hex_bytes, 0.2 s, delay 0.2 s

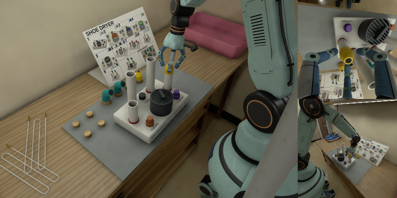R 95 560 779, -13 98 -16, -91 -18 -37, 53, tips 0 -35 146, 30 17 146, -29 17 146. Base. Camera 756, 0 70 71, 100 -1 0

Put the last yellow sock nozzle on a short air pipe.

69A7E67518587CD8018C880080080080080080080C7FF803800800800
